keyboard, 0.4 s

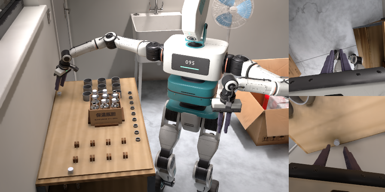R -575 1060 1891, -33 93 14, -39 0 -92, 48. L 376 938 1243, 0 100 0, -100 0 3, 20. Base. Camera 1145, 0 51 86, 100 0 0

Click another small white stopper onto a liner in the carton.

R> a5 f2 w4
